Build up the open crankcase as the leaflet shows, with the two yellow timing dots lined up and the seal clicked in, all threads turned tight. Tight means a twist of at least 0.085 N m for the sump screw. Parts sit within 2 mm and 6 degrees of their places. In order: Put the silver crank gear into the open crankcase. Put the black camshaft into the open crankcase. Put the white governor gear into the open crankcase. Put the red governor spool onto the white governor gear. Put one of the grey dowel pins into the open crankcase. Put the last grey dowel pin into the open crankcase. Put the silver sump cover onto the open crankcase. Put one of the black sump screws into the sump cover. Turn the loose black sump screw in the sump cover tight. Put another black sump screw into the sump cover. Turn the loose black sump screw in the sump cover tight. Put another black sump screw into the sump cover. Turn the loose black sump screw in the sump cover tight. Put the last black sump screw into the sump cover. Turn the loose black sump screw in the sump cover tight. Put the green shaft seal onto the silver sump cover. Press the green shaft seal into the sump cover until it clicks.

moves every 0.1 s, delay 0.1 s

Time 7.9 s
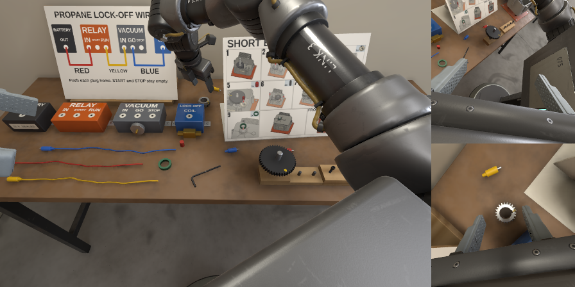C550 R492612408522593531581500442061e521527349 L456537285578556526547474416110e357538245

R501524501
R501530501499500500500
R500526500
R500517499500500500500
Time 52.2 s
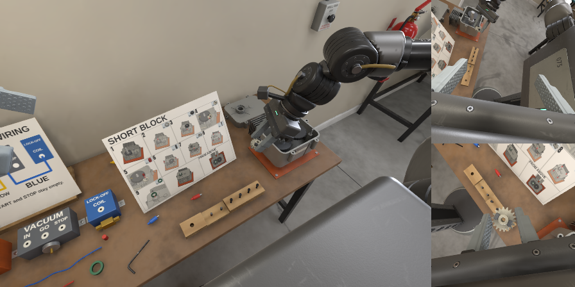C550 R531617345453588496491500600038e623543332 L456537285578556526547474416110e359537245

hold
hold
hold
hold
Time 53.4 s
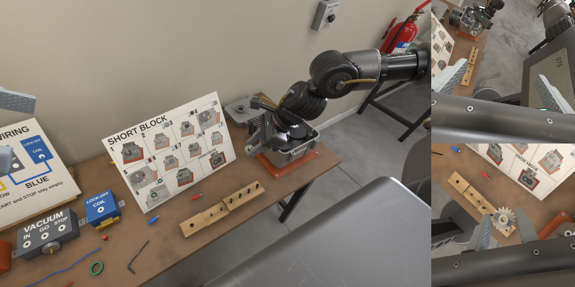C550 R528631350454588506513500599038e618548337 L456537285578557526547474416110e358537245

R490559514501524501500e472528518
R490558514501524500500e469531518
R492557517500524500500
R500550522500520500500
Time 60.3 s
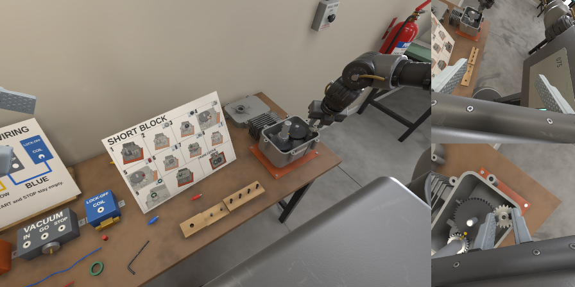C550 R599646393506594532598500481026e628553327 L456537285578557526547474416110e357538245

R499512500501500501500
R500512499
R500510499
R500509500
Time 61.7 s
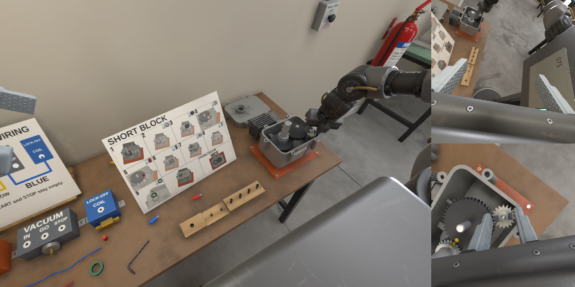C550 R599654393506594533598501481036e627556328 L456537285578557526547474416110e357538245

R500492499
R499484499500500500496
R497471499500499499500
R492459497499498499500
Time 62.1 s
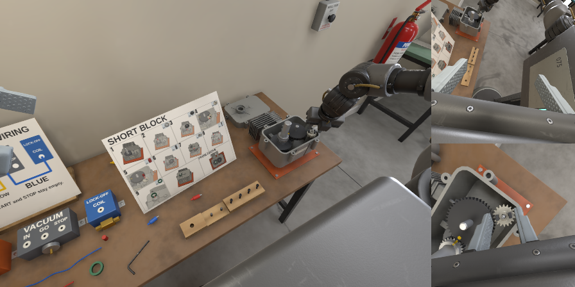C550 R598651393506594533598501481036e628555327 L456537285578557526547474416110e358538245

R478453491499495499500
R463454485499491499500
R450463480499489499500
R442473477499487498500e481487519
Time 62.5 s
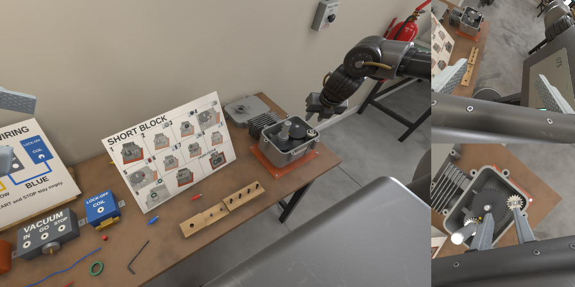C550 R589632389504594533599500489032e629551326 L456537285578557526547474416110e357538245

R439484475499486498500e474485525
R438490474499485498500e468483528
R438497472499484499500e463485529
R438503470499484499500e458488530
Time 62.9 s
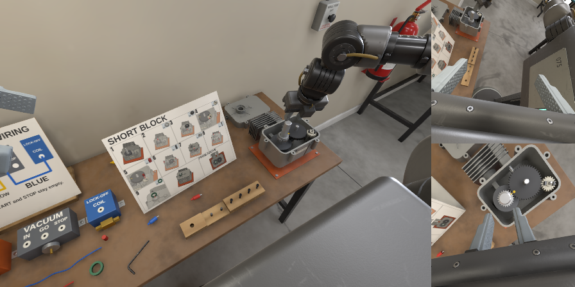C550 R564624379500594533600497509032e619545336 L456537285578557526547474416110e358537245

R438509469498484499500e451493531
R439513470498485500500e447498529
R441517470499485501500e447503525
R442520469499484501500e442508523
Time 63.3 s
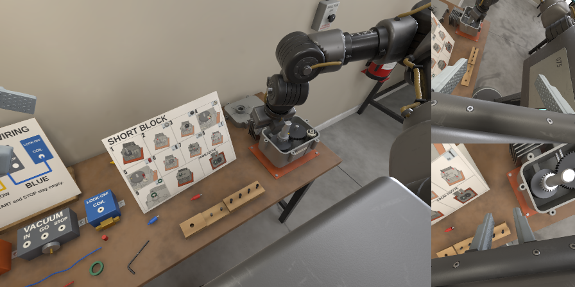C550 R538627367494595531595496532032e598541349 L456537285578557526547474416110e358537245

R444521469499485501500e441511519
R443522468499485501500
R444522469499485501500
R442521469500485501500
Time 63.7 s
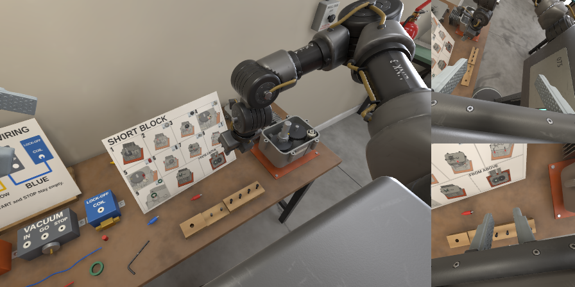C550 R513636353486595528585497552032e572546358 L456537285578557526547474416110e357538245

R442520469500485501500
R442519469500485502500e442518496
R442517469500485502500e444516492
R442515470500485502500e448518488
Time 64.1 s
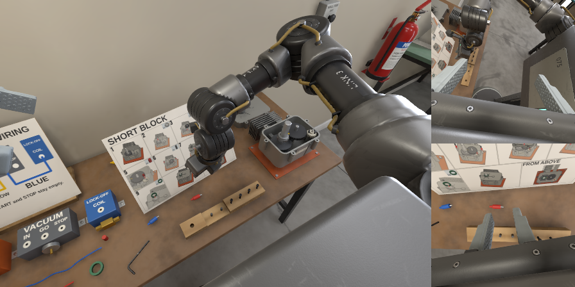C550 R487645340479595523571498570032e545554358 L456537285578557526547474416110e358537245

R441514470500485502500e450517485
R441514470500485502500e454522482
R442514470500485502500
R441514470500484502500
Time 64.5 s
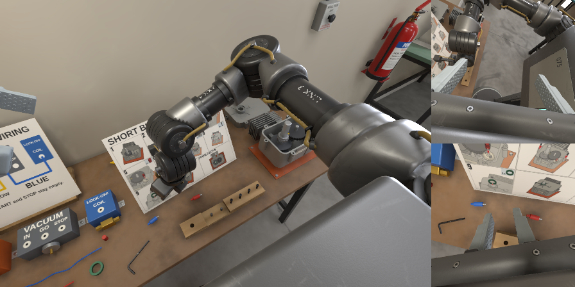C550 R462652327473595518554499584032e523563352 L456537285578557526547474416110e358537245

R440514470500483502500
R442515470500484502500
R442516470501484502500
R444518472501484503500
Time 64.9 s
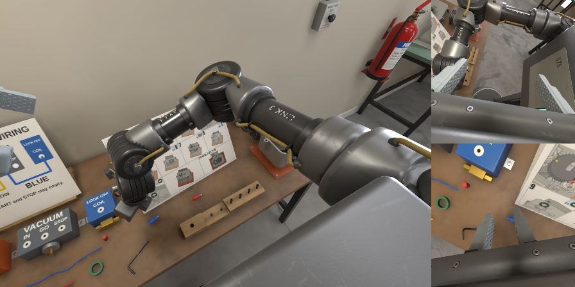C550 R436659314468594510532501595032e504570341 L456537285578557526547474416110e358537245

R451520475501486503500
R461521481501489503500
R476518489500493502500
R490514496500496501500
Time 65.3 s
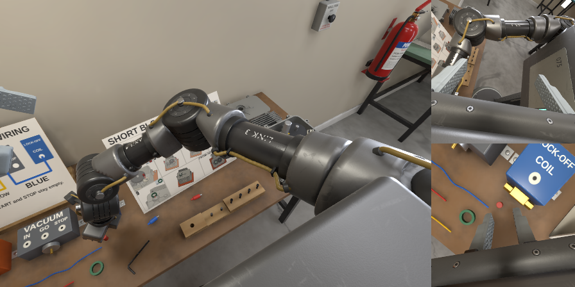C550 R415667303463593504512500599032e490577326 L456537285578557526547474416110e358537245

R497508501
hold
hold
hold
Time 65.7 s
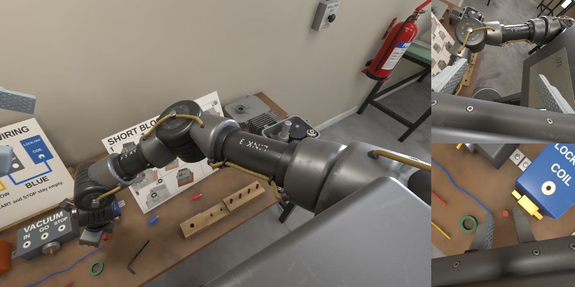C550 R411671301463593503508500600032e488579323 L456537285578557526547474416110e358537245

hold
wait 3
R501500500
hold
hold
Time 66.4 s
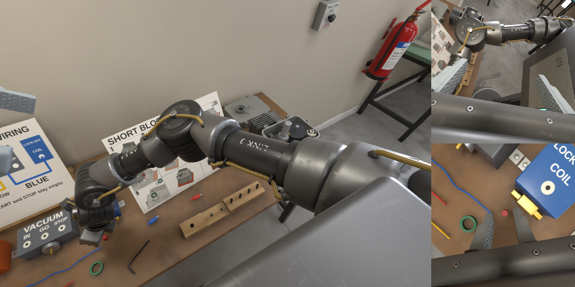C550 R412671302462593503508500600032e488579323 L456537285578556526547474416110e358538245

hold
R499506500
R498514501
R498520500
R499522500
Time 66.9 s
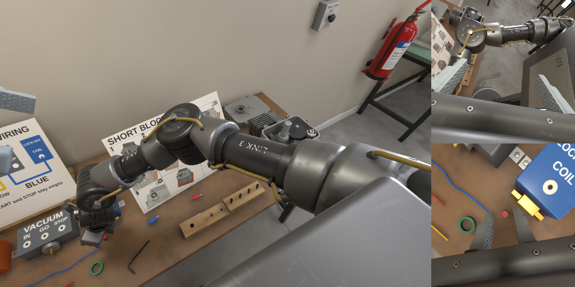C550 R411674302462593503508500600032e488581322 L456537285578557526547474416110e358538245

R500520500
R500515500
R500508500
hold
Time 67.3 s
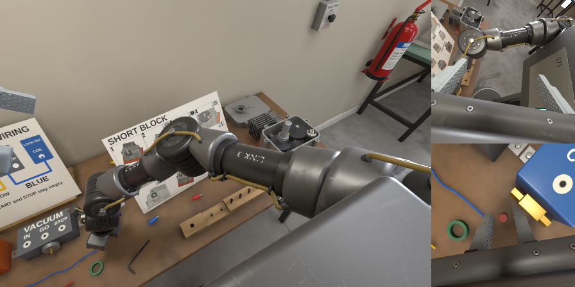C550 R411682302463593503508500600032e488587318 L456537285578557526547474416110e358537245

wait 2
R500499500500500500468
hold
R501500500
hold
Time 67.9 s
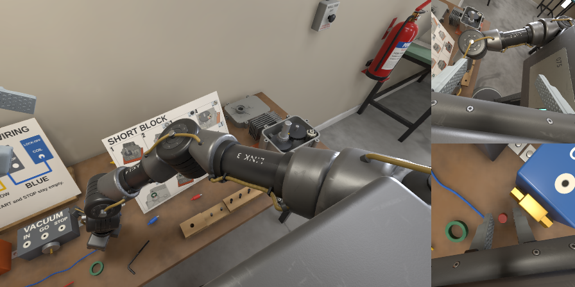C550 R411683302462593503508500600025e488587318 L456537285578556526547474416110e358538245

hold
R500500500
R500497500
R500490500
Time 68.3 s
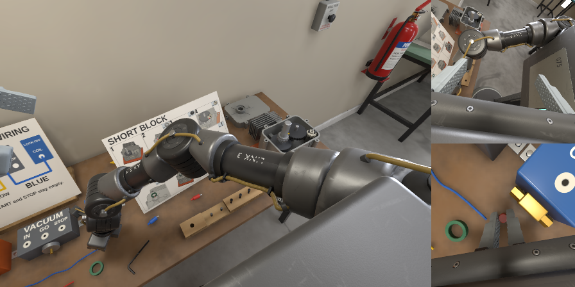C550 R411683302462593503508500600013e488587318 L456537285578556526547474416110e358538245

R506481503500503500500
R516473507500506500500
R529470514500511500500
R542472519500515500500
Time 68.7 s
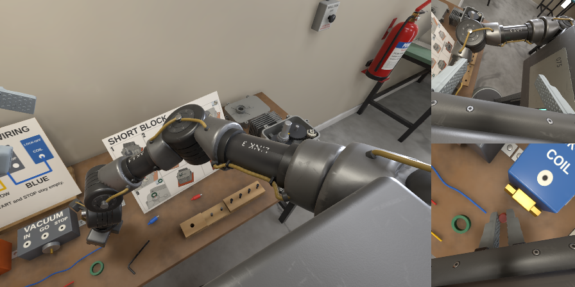C550 R416674304462592506515500599013e491583324 L456537285578556526547474416110e358538245

R551475523500518499500
R553479525499519499500
R554482525499520499500
R554484526500520499500
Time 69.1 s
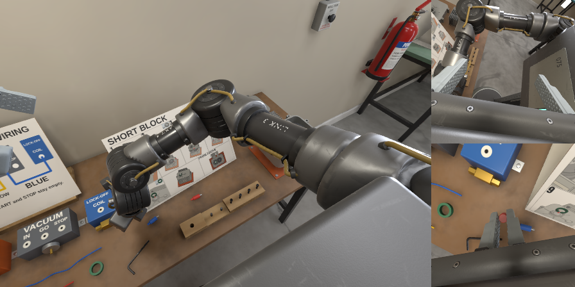C550 R437663313465593515540501592013e504578338 L456537285578556526547474416110e357538245

R555485526500520499500
R555486527500520499500e531485520
R555487527500519500500e527472518
R555488527500519499500e523464516
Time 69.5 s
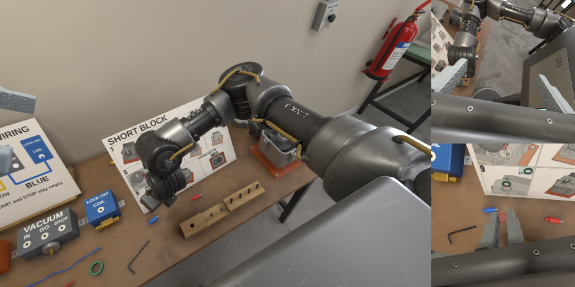C550 R460657324471592524565501576013e519573348 L456537285578556526547474416110e358538245

R556488527500519499500e526467514
R556488527500519499500e534477514
R556488527500519499500e535476512
R556489527500519499500e534472511
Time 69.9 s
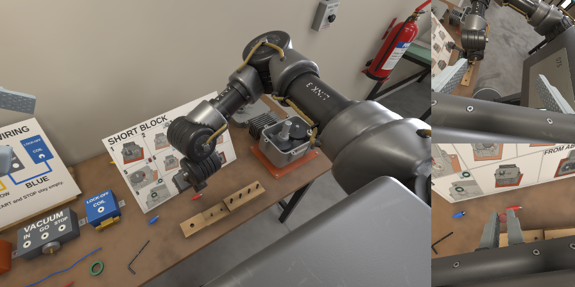C550 R484651336478592531583501555013e532560355 L456537285578556526547474416110e358538245

R557488526500519499500e539475509
R557486523499518499500e548481507
R557485521499518499500e551484504
R556484520500518499500e550484500
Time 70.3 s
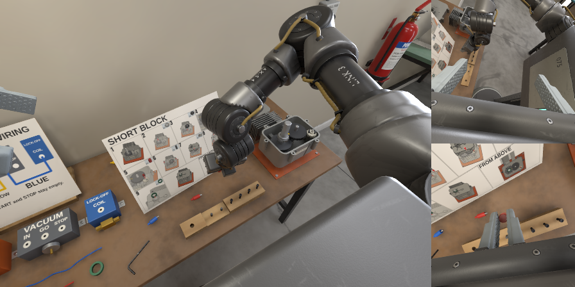C550 R508645346488593535595501531013e550550359 L456537285578556526547474416110e358537245

R557483520500518499500e555482496
R557483519500518500500e557484492
R557484519500518500500e560486487
R557485519500518499500
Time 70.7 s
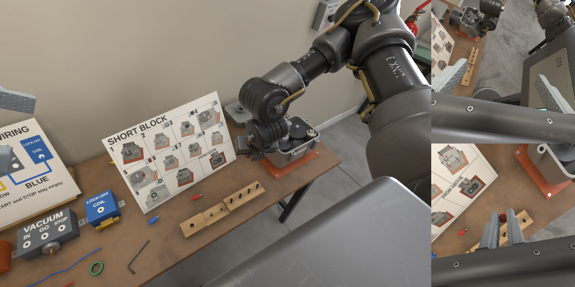C550 R533638355498593537600501504013e575543357 L456537285578556526547474416110e358538245

R556486521500518499500
R555488523500518500500
R555491525500519500500
R555493528500519499500e545503473
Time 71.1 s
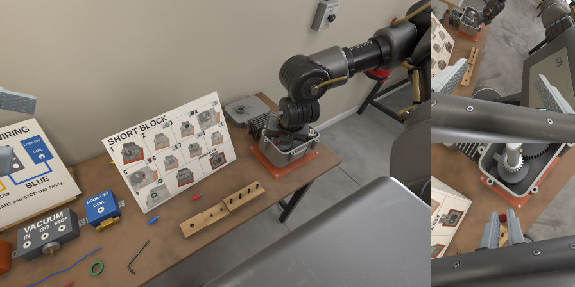C550 R557633364508593536597501477013e601540347 L456537285578556526547474416110e358538245

R552496530501519499500e534504477
R551500533501519499500e526508481
R549504535500519499500
R548508536500518500500
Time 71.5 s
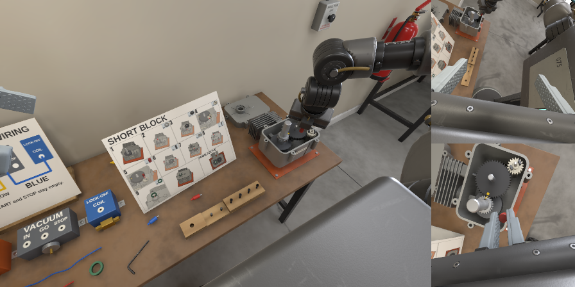C550 R580631377518593532587500450013e618542337 L456536285578556526547474416110e357537245

R543514534501517500500
R536521529501514499500
R525521522501510499500
R512518512501505500500
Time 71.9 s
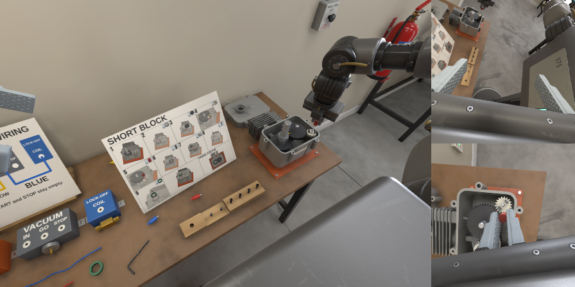C550 R597639390525593526573500431013e620546335 L456536285578557526547474416110e357537245

R503512505
hold
hold
hold
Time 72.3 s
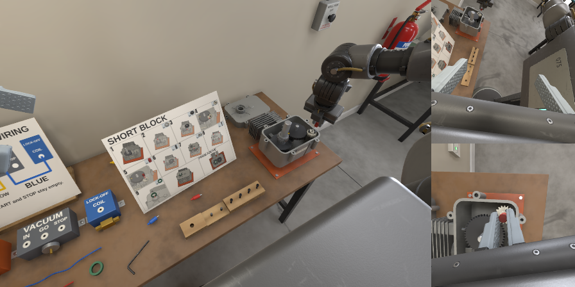C550 R600643392526593526571500429013e619548336 L456536285578557526547474416110e358537245

hold
hold
R499500500
R498500499
hold
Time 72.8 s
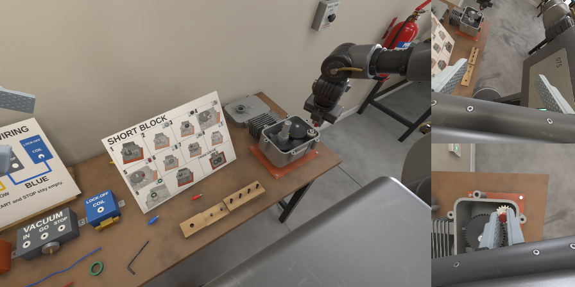C550 R599643392526593527571500429013e619548336 L456536285578557526547474416110e358537245

hold
hold
R500504502
R500508503500501499500
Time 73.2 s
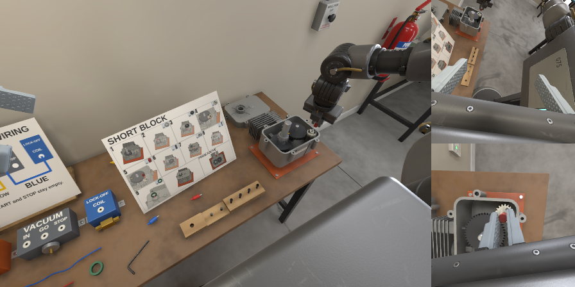C550 R599643392526593527571500429013e618548336 L456536285578557526547474416110e358537245

R500511502
R500512500
R500512500
R500510499
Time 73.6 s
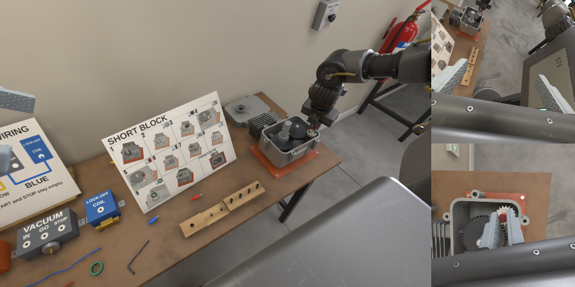C550 R599648393527593526570500429013e616550338 L456536285578557526547474416110e358537245

R500509499
R500507500e501507499
R500504500
hold
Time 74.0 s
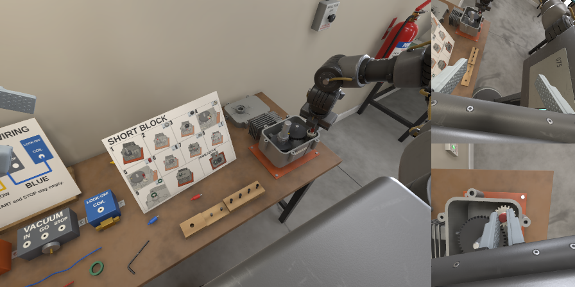C550 R599651393527592527570500429013e616553339 L456537285578556526547474416110e358538245

hold
hold
R500503500499499501511
hold
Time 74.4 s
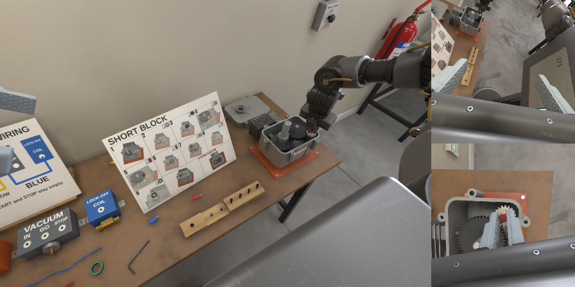C550 R599651393527592527570500429013e616553339 L456537285578556526547474416110e358538245

R500503500500500500500
hold
R500496500
R500489499
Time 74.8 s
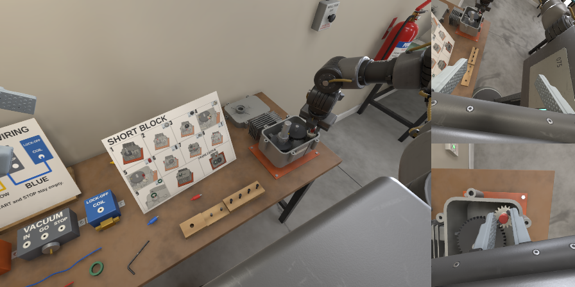C550 R599652393527593527571500429024e616553338 L456537285578557526547474416110e357538245

R496484495500500502500
R489482487501499504500
R479485475501499506500
R468490462502499509500
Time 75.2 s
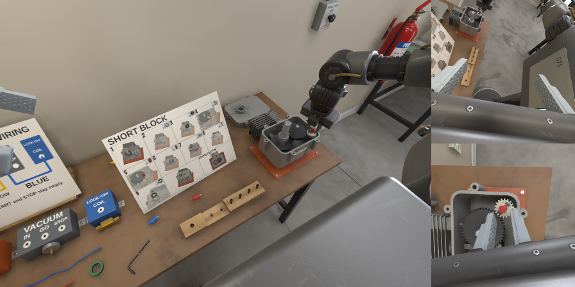C550 R596645389523593528571503430024e619551336 L456537285578556526547474416110e358538245

R457494456502498510500
R450496454501498511500
R446498458501499510500e491499509
R442501462500499509500e477496520
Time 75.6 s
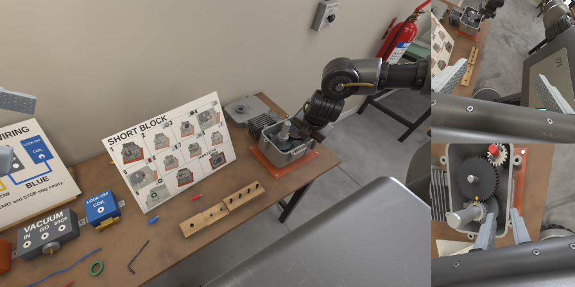C550 R577643371509595531571516432024e623552332 L456537285578557526547474416110e357538245

R439504467499498508500
R438508468498499507500
R439514467497499506500
R442519466496499505500
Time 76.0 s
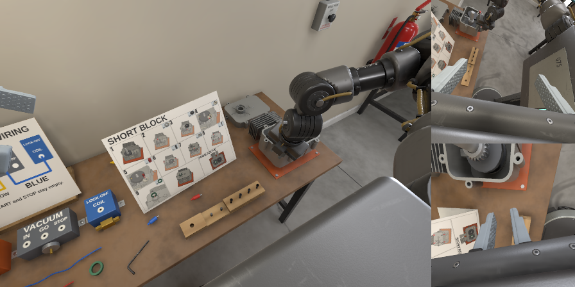C550 R551645357498595531570523433024e609551343 L456536285578557526547474416110e358537245

R445522464495499503500e431515530
R448524463492499501500e427516522
R449525461489500499500e427517516
R449525461487500498500e432519509
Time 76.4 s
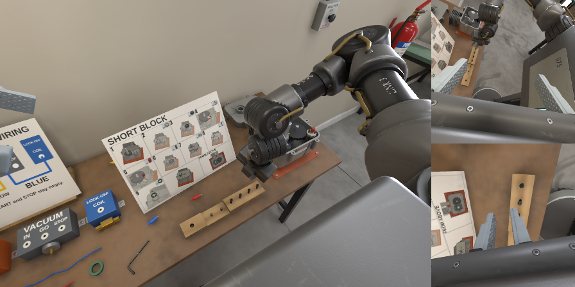C550 R528655341495598522570519431024e580558356 L456537285578557526547474416110e358537245

R453525464487500497500
R462525470488500496500
R474523478490500497500
R487518489494500499500
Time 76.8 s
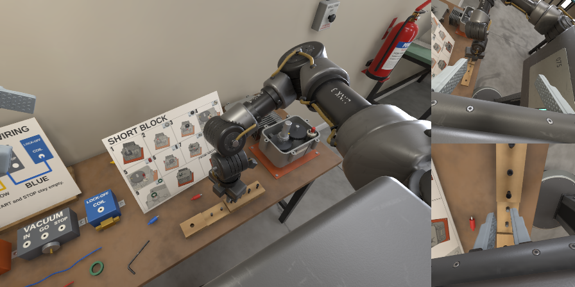C550 R509666327500600503570503429024e554567358 L456536285578556526547474416110e358537245

R496512496
R499505499
hold
hold
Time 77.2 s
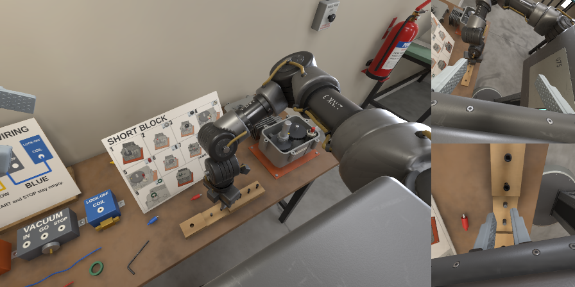C550 R506670325500600500570500429024e549571357 L456536285578557526547474416110e357537245

hold
hold
R501500500
hold
R501500500
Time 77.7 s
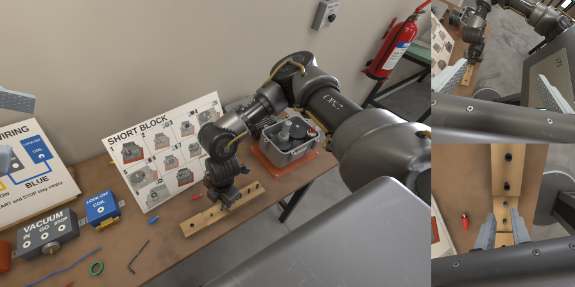C550 R507670325500600500570500429024e550571357 L456536285578556526547474416110e358537245

hold
hold
R501506499
R503512498
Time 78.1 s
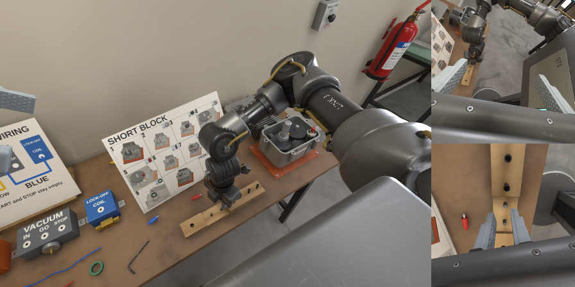C550 R507670325500600500570500429024e550571357 L456536285578556526547474416110e358537245

R503518498500499500500
R501521499
R500519499
R500514499
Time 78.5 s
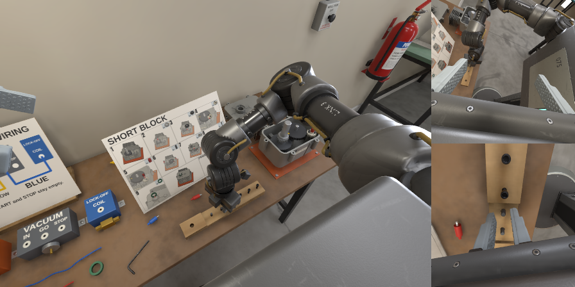C550 R508678325500600500571500430024e550577355 L456536285578557526547474416110e358537245

R500507500
R500502500
hold
hold
R500500500500500500476
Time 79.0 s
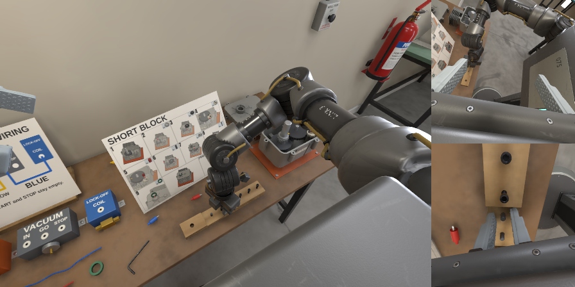C550 R508681324500600500571500430024e551580354 L456536285578557526547474416110e358537245

hold
hold
hold
hold
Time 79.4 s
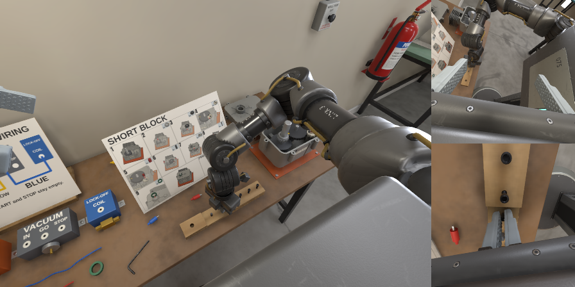C550 R508681324500600500571500430007e551580354 L456536285578556526547474416110e358537245

hold
R500496500
R500489500e498489503
R500477501500501501500
R500465503502501502500
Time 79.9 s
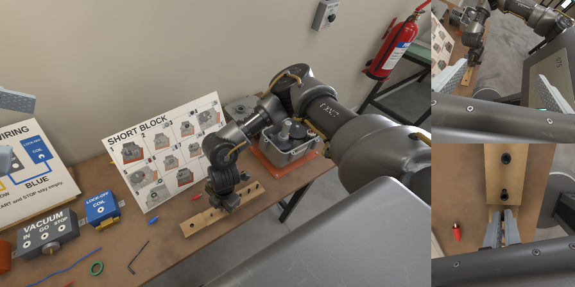C550 R508678324500600500571500430007e550578355 L456537285578556526547474416110e358538245

R502458512507504505500
R506457527514510511500
R516463539517513512500
R529473546514512508500e550478500
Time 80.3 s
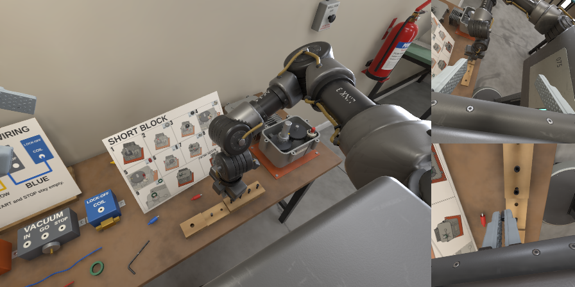C550 R510660333489598515563518424007e557567358 L456537285578556526547474416110e358538245

R537480550509511504500e558480495
R540483550506510501500e558481490
R541482549503510499500
R539480548501510498500
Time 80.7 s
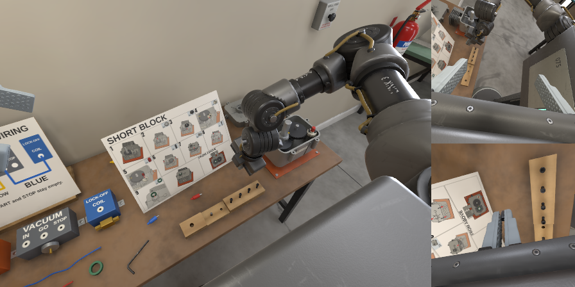C550 R525651353488595529549531418007e580558356 L456536285578556526547474416110e357538245

R539482546496511498500
R539484545490512498500
R537490542485511497500
R534496537481510496500
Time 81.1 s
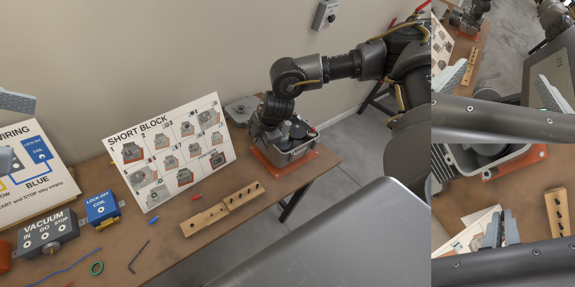C550 R542644373495598521535521409007e598551350 L456537285578556526547474416110e357538245

R526502527483508497500e490495505
R514506516490505498500
R506506507495502499500
R503504501
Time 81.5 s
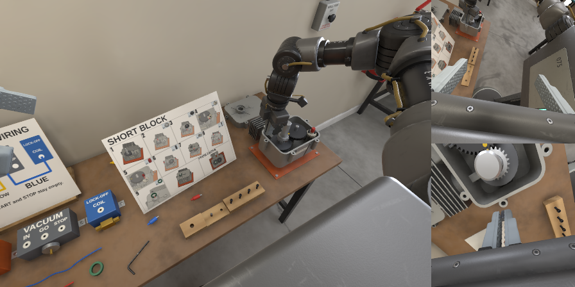C550 R552645383500600500526500403007e596549350 L456537285578557526547474416110e358538245

hold
hold
hold
R500504500501500499500
